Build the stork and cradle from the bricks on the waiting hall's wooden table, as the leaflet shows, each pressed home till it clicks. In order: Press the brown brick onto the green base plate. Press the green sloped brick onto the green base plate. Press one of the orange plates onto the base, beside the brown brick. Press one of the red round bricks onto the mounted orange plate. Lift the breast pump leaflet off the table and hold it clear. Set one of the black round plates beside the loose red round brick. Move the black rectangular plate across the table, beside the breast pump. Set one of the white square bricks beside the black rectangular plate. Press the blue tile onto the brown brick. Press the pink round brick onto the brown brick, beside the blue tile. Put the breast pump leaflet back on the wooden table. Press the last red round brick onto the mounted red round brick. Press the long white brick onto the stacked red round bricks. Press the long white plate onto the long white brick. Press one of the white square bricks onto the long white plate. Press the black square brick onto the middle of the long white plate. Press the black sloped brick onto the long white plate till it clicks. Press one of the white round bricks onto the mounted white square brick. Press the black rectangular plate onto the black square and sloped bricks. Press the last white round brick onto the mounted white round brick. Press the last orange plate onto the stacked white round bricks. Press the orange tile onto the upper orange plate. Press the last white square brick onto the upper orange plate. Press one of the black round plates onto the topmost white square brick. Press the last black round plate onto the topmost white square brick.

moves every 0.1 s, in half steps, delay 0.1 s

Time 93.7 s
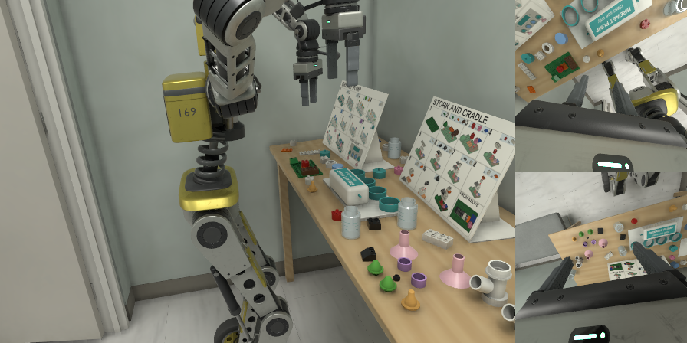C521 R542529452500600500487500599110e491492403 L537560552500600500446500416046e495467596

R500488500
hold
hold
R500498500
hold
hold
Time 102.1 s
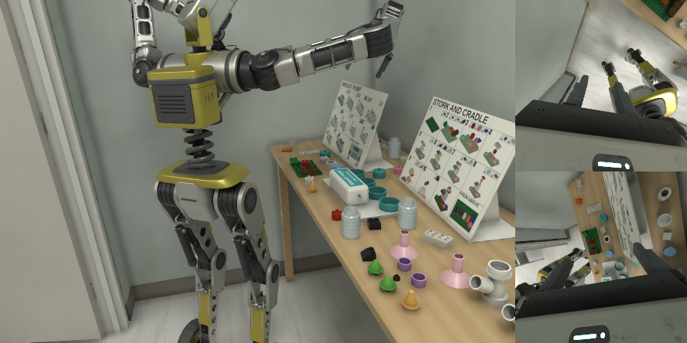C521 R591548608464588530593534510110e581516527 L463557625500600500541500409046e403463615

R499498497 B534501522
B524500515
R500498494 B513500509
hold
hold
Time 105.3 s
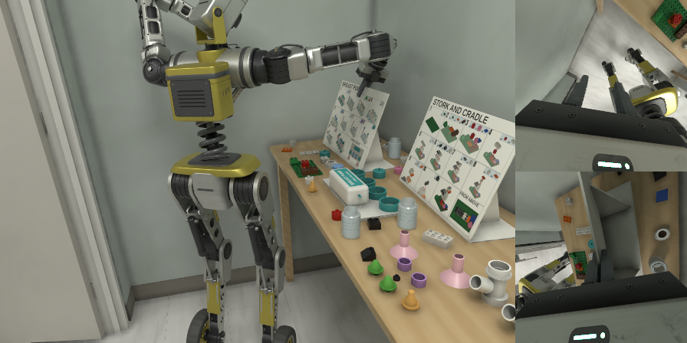C521 R598576639462588527592534518003e590523558 L463557641500600500547500412046e405463626

R500430500e497476501
R497398501e495464502
R498386495
R492394468
R483416435
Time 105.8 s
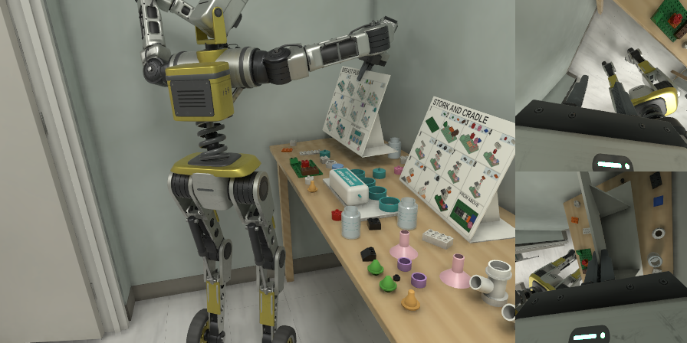C521 R598556639462589527592534518003e589517559 L463557641500600500547500412046e405463626

R473450402
R469476383
R467490374
R466494374
R465494376
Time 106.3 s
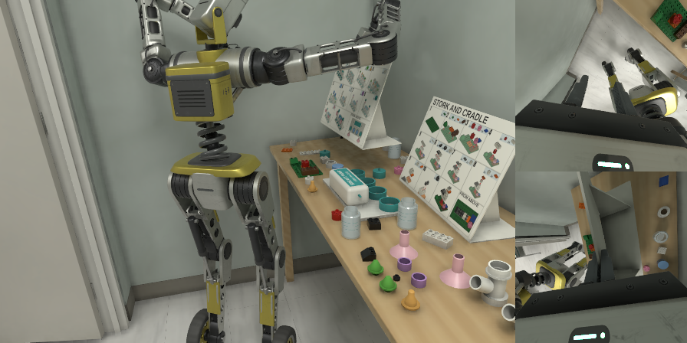C521 R591544612463589528593533518003e588524536 L464557641500600500547500412046e405463626

R467494381
R473494406
R481496432e475524455
R486496444e474500453
R484496443e468490446
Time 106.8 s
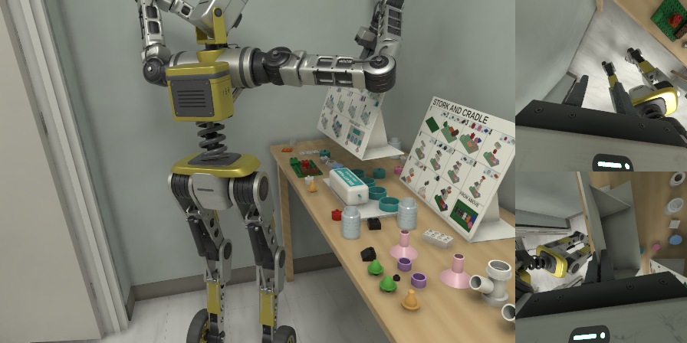C521 R584543585463588528593534518003e580537517 L464557641500600500547500412046e405463626

R484494443e465488448
R487494457e470490458
R494498481
hold
hold
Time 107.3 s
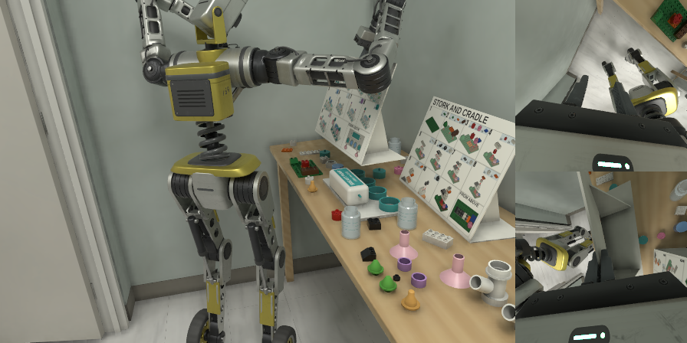C521 R581542573462588527592534518003e573535506 L463557641500600500547500412046e405463626

B500500498
B500500494
B500500488
B500500482
B500500475
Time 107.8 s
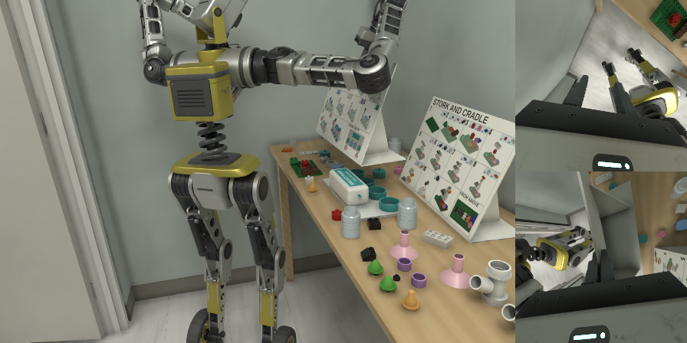C521 R581542571463588528593534516003e572535504 L465557641500600500546500411046e406463627

R501498498 B500500469
B500500463
B500500457
B500500452
B500500447
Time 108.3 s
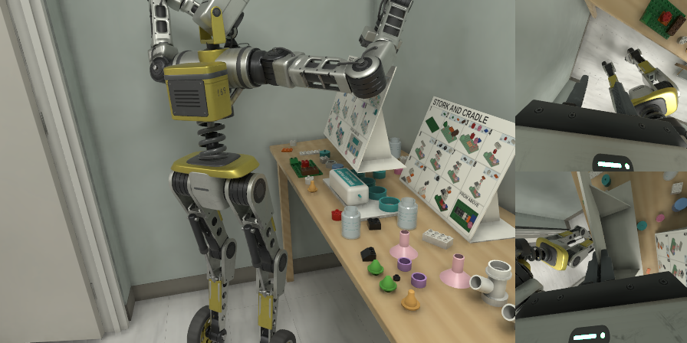C521 R581542556466588532594534504003e564535491 L475557639500600500534500406046e415463633

L502500501 B500500442
R499498497 B500500437
L501500498 B500500433
B500500430
B500500426
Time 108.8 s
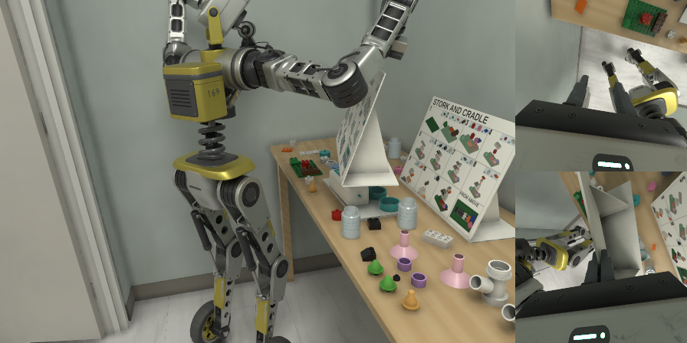C521 R576542528475588539593534483003e545535469 L492557634500600500512500401046e432463642

B500500423
B500500420
B500500419
B500500417
B500500416
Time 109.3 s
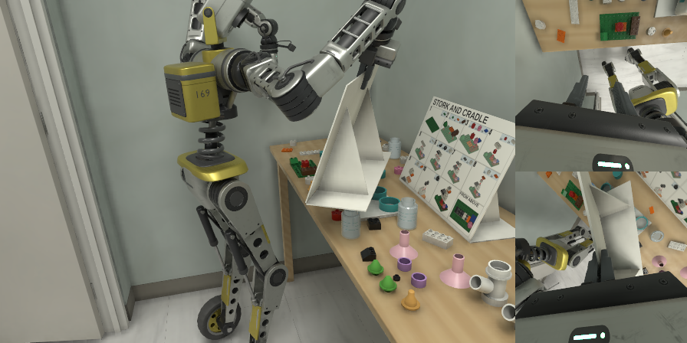C521 R561542495487588545584534457003e514535448 L512557621500600500483500401046e456463646

B500500415
B500500415
B500500416
B500500417
B500500418
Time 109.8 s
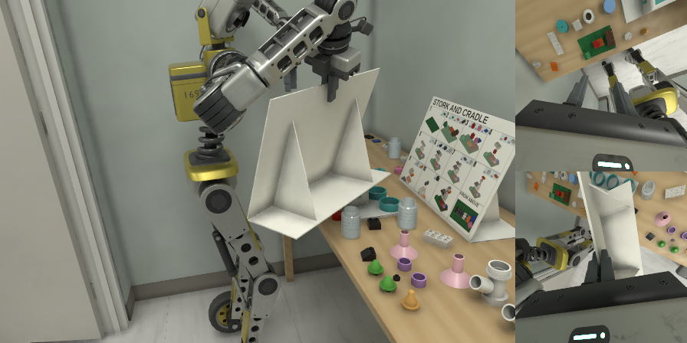C521 R535542466502588547566534433003e475535436 L528557601500600500452500412046e483463642

B500500419
B500500422
B500500425
B500500428
B500500432
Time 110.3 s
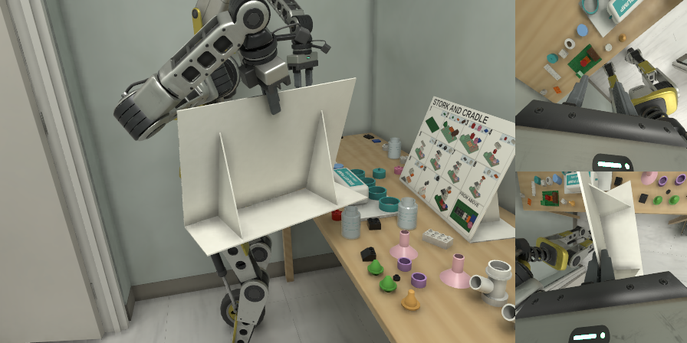C521 R503542448516588544543534416003e437535437 L536557579500600500428500430046e506463632

B500500436
B500500440
B500500444
B500500450
B500500455
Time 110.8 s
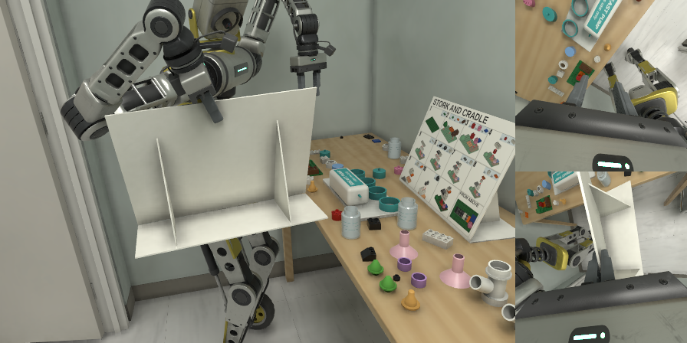C521 R475542441526588539521534408003e408535446 L538557560500600500414500449046e521463618

R502498501 B500500461
B500500467
L501500503 B500500473
B500500479
B500500485
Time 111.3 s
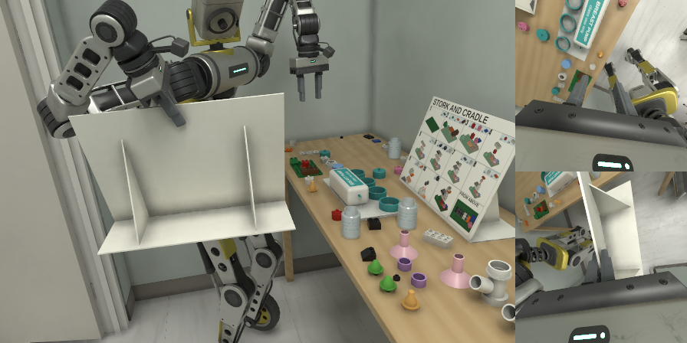C521 R458542440531588535508534406003e392535454 L537557549500600500408500462046e529463609

R502500501 B500500491
hold
hold
hold
hold
